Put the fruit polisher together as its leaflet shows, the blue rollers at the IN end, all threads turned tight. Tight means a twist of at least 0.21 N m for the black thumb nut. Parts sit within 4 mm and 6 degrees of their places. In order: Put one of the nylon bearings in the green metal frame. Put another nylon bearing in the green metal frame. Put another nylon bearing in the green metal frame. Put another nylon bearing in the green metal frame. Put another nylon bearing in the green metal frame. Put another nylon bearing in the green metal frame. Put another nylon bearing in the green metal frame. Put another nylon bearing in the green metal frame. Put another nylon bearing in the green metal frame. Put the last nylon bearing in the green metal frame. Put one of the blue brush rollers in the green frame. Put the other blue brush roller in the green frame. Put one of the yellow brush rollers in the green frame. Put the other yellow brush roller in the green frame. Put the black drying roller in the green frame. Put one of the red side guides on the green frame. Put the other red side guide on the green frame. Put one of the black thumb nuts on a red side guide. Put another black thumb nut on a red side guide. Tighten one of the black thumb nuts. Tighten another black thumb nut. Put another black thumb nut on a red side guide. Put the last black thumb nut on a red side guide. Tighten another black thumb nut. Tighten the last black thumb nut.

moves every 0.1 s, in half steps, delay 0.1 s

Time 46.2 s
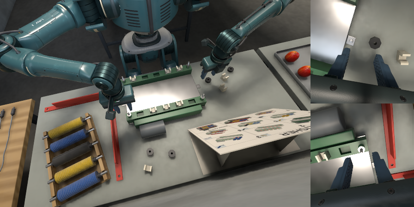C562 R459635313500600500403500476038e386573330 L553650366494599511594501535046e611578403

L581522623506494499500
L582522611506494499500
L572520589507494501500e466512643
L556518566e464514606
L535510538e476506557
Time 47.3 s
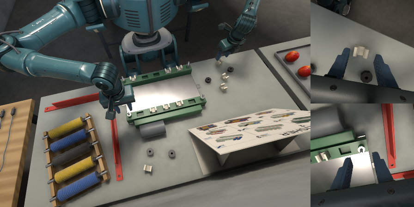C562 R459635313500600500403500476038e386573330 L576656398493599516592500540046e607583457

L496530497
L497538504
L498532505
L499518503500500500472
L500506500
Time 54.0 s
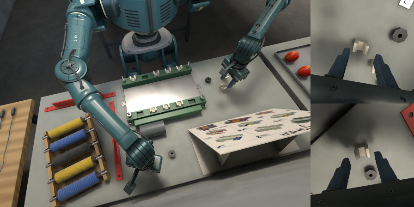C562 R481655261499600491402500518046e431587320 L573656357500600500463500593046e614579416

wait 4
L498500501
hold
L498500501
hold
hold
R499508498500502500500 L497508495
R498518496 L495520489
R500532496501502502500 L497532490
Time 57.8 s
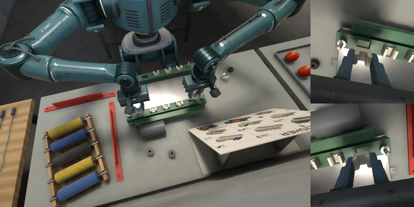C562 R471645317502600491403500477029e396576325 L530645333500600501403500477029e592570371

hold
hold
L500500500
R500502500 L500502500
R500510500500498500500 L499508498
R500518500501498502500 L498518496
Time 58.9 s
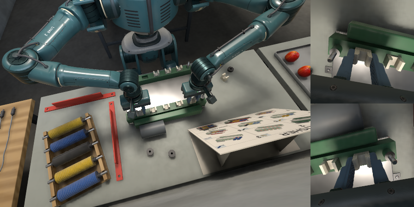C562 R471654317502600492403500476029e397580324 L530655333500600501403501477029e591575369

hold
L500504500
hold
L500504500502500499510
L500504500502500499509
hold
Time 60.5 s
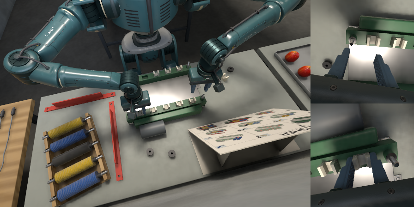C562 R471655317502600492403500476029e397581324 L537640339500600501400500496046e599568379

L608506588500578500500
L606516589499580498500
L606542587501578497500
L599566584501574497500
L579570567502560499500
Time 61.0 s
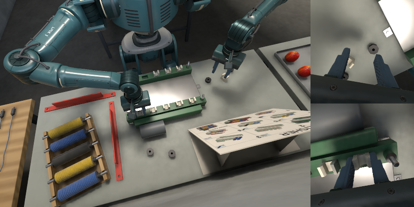C562 R471655317502600492403500476029e397581324 L565644362500600500421500561046e614576418

L556560548502544499500
L532536524499524498500
L512514510
hold
L500500500502500499500
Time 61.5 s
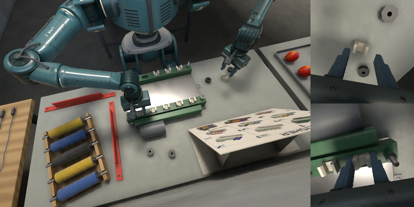C562 R471655317502600492403500476029e397581324 L578656372500600499446500584046e613582436

hold
hold
L499508494
L500518491500502500500
L499532494
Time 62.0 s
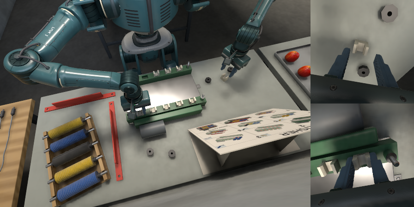C562 R471655317502600492403500476029e397581324 L578657372500600500446500584046e613581435

L501540497
L500532500
R500502500500500500510 L502518499500500500472
R500502500500500500509 L499508498
hold
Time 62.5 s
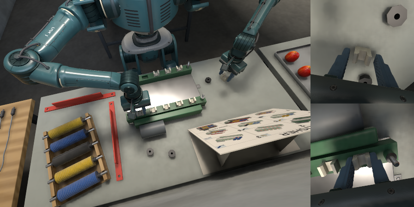C562 R471656317502600492403500476034e397581324 L578665371500600500447500585043e614582431

L500500500
R500500500
hold
R500496500 L498496501
R500480500 L493478499500504500500
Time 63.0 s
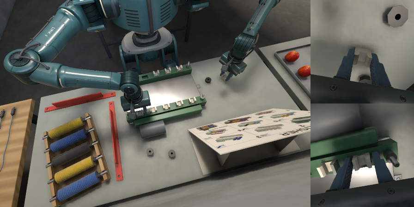C562 R471656317502600492403500476038e397581324 L577665371500600500447500585029e614582431

R499456498500500500516 L482456496500510500500
R496430493500504500500 L452426491500524500500
R491418482500510500500 L421404486500538500500
R475438459500524500500 L392404483500554500500e499464411
R456470432499540503500 L375422479501564502500e486450368
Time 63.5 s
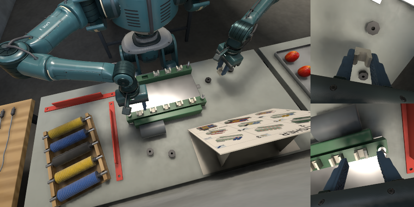C562 R470640315501600492402500481054e395575325 L565648369500600500467500594029e614580427

R438492406499556503500e475492513 L368454475502570499500
R429500388496566502500 L365482477501570502500
R424500382494570501500 L363496483501570502500
R422502383492572502500 L362500490501570502500
R424504382492572502500 L362502499501570502500
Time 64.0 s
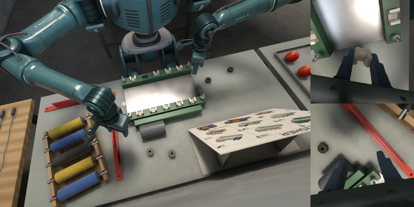C562 R452638287495599490407499536054e389573328 L530639364501600500530499595029e604568387

R424510382492570502500 L362502508499568503500e382494379
R428522386489568501500 L364502516500568504500e367496398
R434530397489562501500 L364506520502570504500
R448530421491548500500 L364516520501570502500
R468524447492532502500 L369524520501566502500
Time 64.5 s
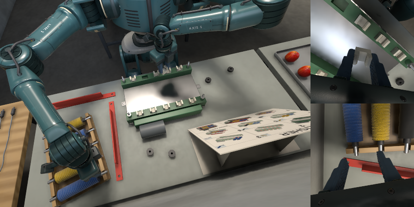C562 R433643258489599489445503584054e395577325 L495640367501600501581499559029e571567356

R486514473 L389530516499554503500
R497506490498504501500 L419530512499542503500
L452522507501524502500
L479510502501510502500
L493504499
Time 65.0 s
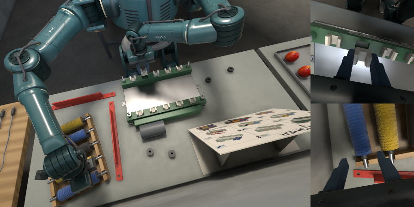C562 R431645253487598488454505589054e400580323 L473646370500600501597500524029e543573347

hold
hold
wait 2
R482506491 L502508504
R460514480 L505518504500502500500
R437532469 L502532504
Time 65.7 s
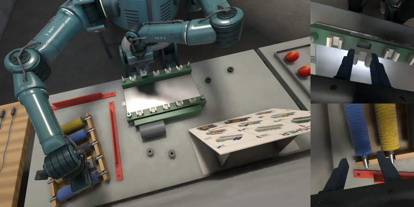C562 R429645252487598488454505589054e400580323 L473647371500600501597500524029e543574347

R429548462 L501542502
R444560470 L500540500e495518498
R471558483 L502530499e497512499
R489546492 L502516499e502506499
R495530496
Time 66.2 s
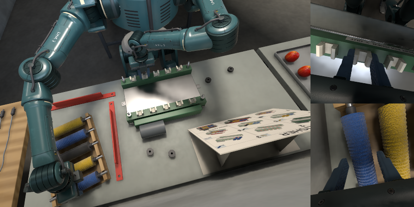C562 R415658245487598488454505589054e404588322 L473656371500600501597500523029e542578346

R498516496
hold
hold
R500498500500500500477
hold
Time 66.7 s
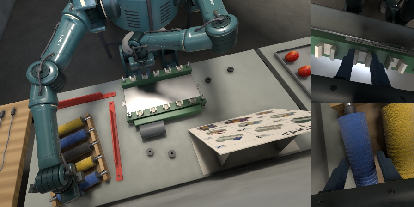C562 R415662244487598488454505589054e406591322 L473656371500600501597500523029e541578346

R500500500
hold
hold
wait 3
L500502500501500502510
L500502500501500502509
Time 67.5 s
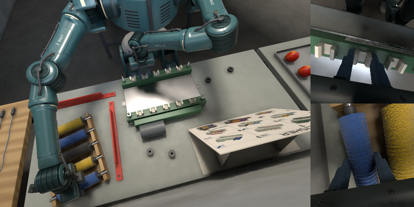C562 R415662244487598488454505589042e406591322 L473656371500600501597500523029e541578346

hold
hold
L500488500
L500468500
R503490501 L508440498500490500500
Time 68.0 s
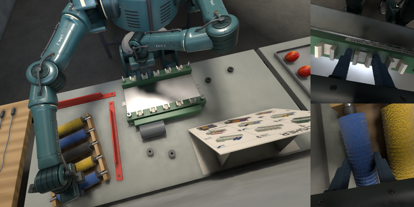C562 R415662244487598488454505589042e406591322 L473656371499600501597501523038e542578346

R504468503 L525414496499476498500
R513436512500496500500 L546414497500460500500
R532406528500490500500e452436511 L565438496502442499500e577456519
R558404551502482499500 L580466490502426499500e588468527
R581426575502472499500 L586486488502420499500
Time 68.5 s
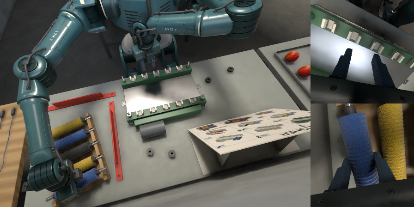C562 R418650247487598487451505587042e399583324 L482637370499600501587500549038e554568349

R596458590504468500500 L589498486502418499500
R602480594504466500500 L588500484501418497500
R605494595504464498500 L590502483499418498500
R606500596502464499500 L588500484499420498500e587494564
R606500596502464499500 L589500486501420497500e583496570
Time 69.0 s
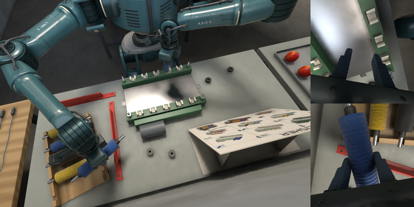C562 R442640270491599486428503569042e391575327 L506636366499600501529500596038e580566361

R606498596502464499500 L590500487502418499500e579502579
R606498596502466499500e543490483 L588500488500418500500
R606498596503466501500e559488479 L588500493499420498500
R606498596503464501500e568490479 L589500497501420497500
R603498596500464500500 L589500499502418499500
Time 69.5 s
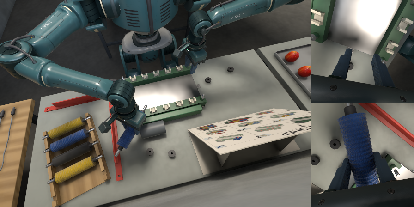C562 R470640296495599485410502543042e401573323 L530636363499600500455499589038e601566383

R603498596500464500500 L589500502500418500500
R603498596500466500500 L590502508499420498500
R603498596500466500500 L590500510501420497500
R603498596500464500500 L589500511501418497500
R603498596500464500500 L588500513500418500500
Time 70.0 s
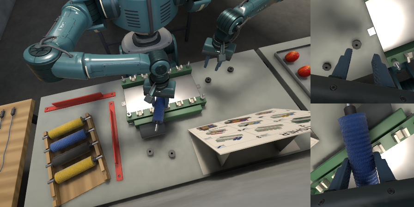C562 R497640322500599484401501511042e424572320 L554636364500600500406499534038e612572410

R604498593497466499500 L589500515500420500500
R596498586497468499500 L590500513499420498500
R579498574498472501500 L589500511499418498500
R557498554500480500500 L586500510502420499500
R533498530500490500500 L582500507502426499500
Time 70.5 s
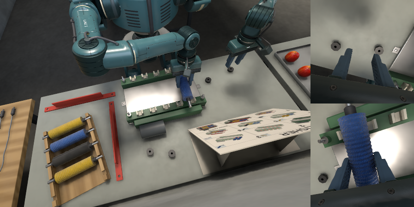C562 R522640346504598483402500481042e453573324 L577636367500600500409500459038e613579434

R513498512499496498500 L569500503499438498500
L548500502499454498500
R500498500 L528500502500474500500
L512500501500490500500
hold
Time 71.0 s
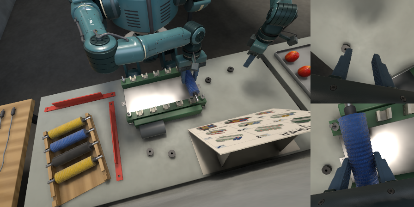C562 R527640350505598482403501476042e457574326 L593636368500600500440500420038e612581441

hold
hold
hold
R493508522
R489522539
R491540536
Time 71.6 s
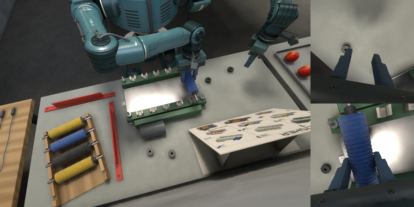C562 R526641353505598482403501476042e458574327 L593636368500600500441500420038e612581442

R495552516501500502500
R498556505
R501552502
R500534500
R499516498
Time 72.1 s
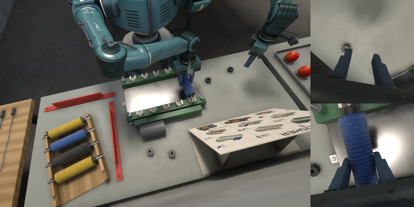C562 R525655356504598483403500476042e461581328 L593636368500600500441500420038e612581442

R498504501
R498502501
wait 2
R500504500500500500510
R500504500500500500508
hold
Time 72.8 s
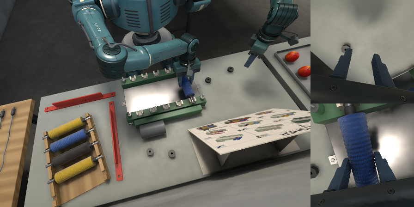C562 R525656356505598483403500476048e461582328 L593636368500600500441500420038e612581442

hold
R500488500
R500468500
R493442495500502500504
R481418489502506499500
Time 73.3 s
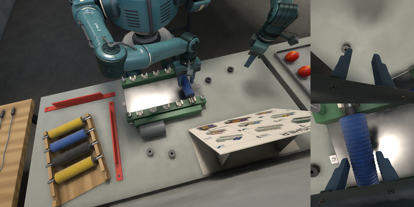C562 R525653356505598483403501476050e460580328 L593636368500600500441500420038e612581442

R455422478504514498500
R424452462504524498500
R399480448505532497500
R385494442507536496500
R377500440507538496500
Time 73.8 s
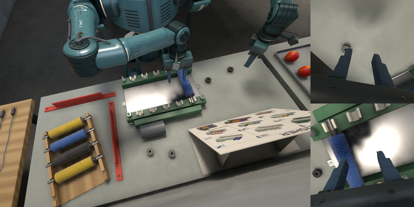C562 R510638348504599485400503493054e442572321 L593636368500600500441500420038e612582442

R374502439505540497500e350496501
R374506439506540499500e351500516
R374508439506540499500e352506531
R374512439506540499500e359510545
R374512439506540499500
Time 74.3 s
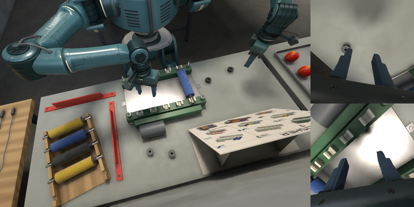C562 R477639332503599490404506529054e402573323 L593636368500600500441500420038e612581442

R376512438506540499500
R376512438507540501500
R374512439507540501500
R374510439505540502500e427504569
R376510438505540502500
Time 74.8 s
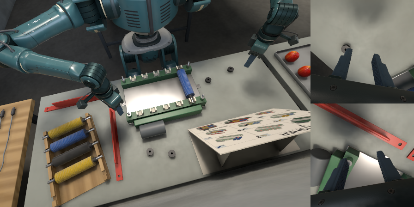C562 R444642315502600495422504562054e372577340 L593636368500600500441500420038e612582442

R378510437505540502500
R382512441504538503500
R396510450503534501500
R422506461503524501500
R454504476501514502500
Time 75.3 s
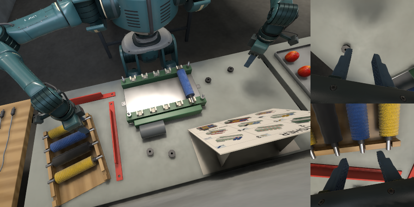C562 R412645299501600500448501585054e361579353 L593636368500600500441500420038e612582442

R480502488499506503500
hold
hold
R502500499500500500500
hold
R500500500
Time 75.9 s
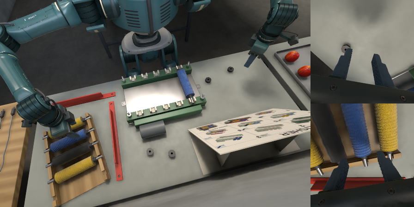C562 R406645295500600500454500589054e360579354 L593636368500600500441500420038e612582442

R491504496
R473510487
R452524477500502500500
R437542469
R443556473
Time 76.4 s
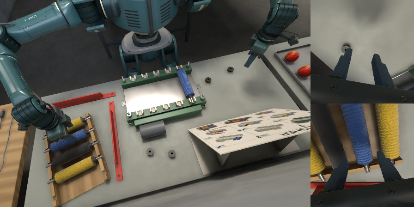C562 R401648292500600500454500589054e360580354 L593636368500600500441500420038e612582442

R469560484e507506487
R491552496
R499536498
R498522501500500500477
hold
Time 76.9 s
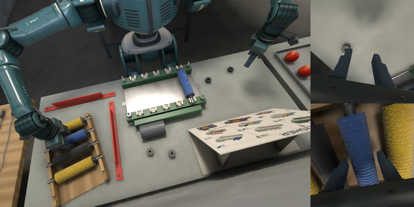C562 R393661288500600500455500589054e362582352 L593636368500600500441500420038e612581442

hold
hold
hold
hold
R503488501
R503468501
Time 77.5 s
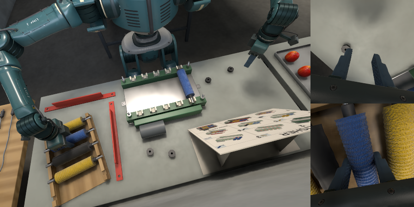C562 R393662288500600500455500589042e362582352 L593636368500600500441500420038e612581442

R517438507500494500500
R540406517500488500500
R570398531500478500500
R598412546500468500500
R619440556500462500500
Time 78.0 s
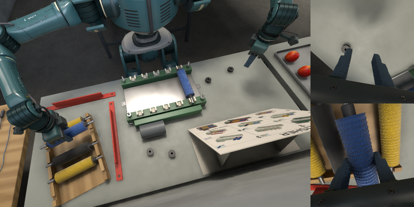C562 R401645292500600500447500585042e360579355 L593636368500600500441500420038e612581442

R625472560500460500500e526486464
R628492560502460499500e538484451
R628498560502460499500e546484445
R628498560501458497500
R628498560501458497500
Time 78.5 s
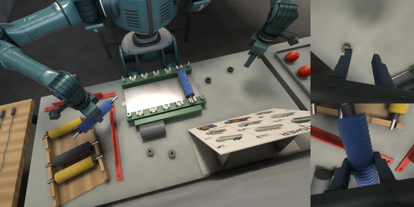C562 R433637308499600500420500560042e368575344 L593636368500600500441500420038e612582442

R628498560499460498500
R626500561500460500500
R626500561502458499500e611490436
R628498560501458497500e620488445
R627498559499460498500
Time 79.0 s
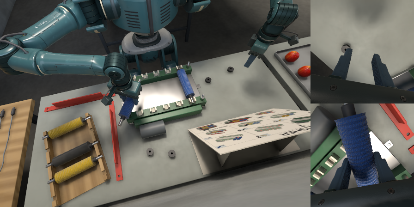C562 R467637325500600500403500526042e392573327 L593636368500600500441500420038e612582442

R628500560499460498500
R627504559499460498500
R621508557500462500500
R603510548500468500500
R577510537501474497500
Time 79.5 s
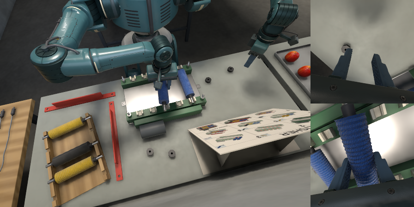C562 R500638342500600499401500489042e429573319 L593636368500600500441500420038e612581442

R547508521501484497500
R520502508
hold
hold
hold
hold
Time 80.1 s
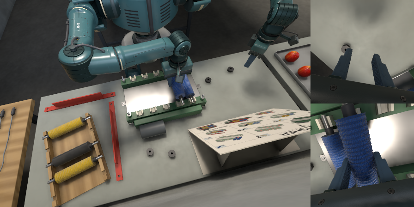C562 R512640347501600500403501476042e441575321 L593636368500600500441500420038e612581442

hold
R498500501
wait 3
R497508520
R492522538
R494540532e515514503
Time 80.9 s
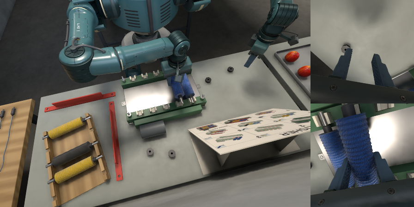C562 R511642350501600500403501476042e441576321 L593636368500600500441500420038e612581442

R497552515
R498556505500500500500
R499550503
R500532500
R500514500
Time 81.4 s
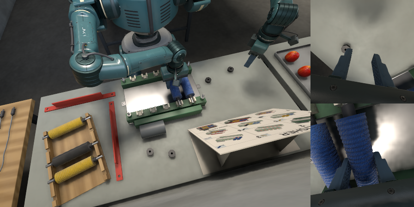C562 R510655353500600500403500476042e444582321 L593636368500600500441500420038e612582442

hold
hold
R500504500500500500510
R500504500500500500508
hold
hold
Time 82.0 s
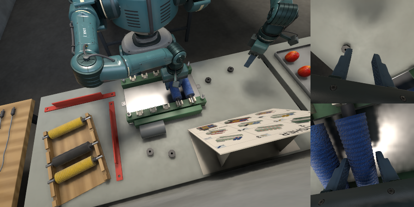C562 R510657353501600500403500476050e444583321 L593636368500600500441500420038e612582442

R500488500
R500468500
R495442494500502500504
R485418483500506500500
R464422465500516500500
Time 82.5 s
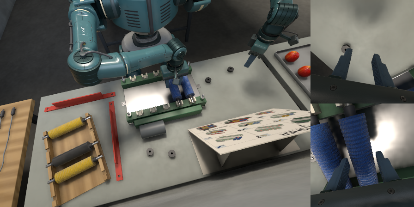C562 R510650353501600500403501477051e443580321 L593636368500600500441500420038e612582442

R439450442500526500500
R418478423501534502500
R407494411501540502500
R400502405501542502500
R399504404500542500500
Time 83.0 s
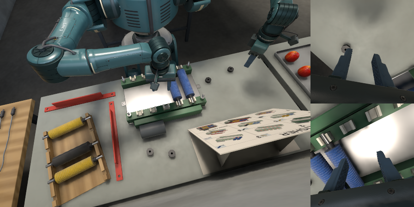C562 R493638336501600500400501502054e420573320 L593636368500600500441500420038e612582442

R399506404500544500500e397498526
R399510404499544503500
R399510404499542503500
R400512405501542502500
R400512405500542500500
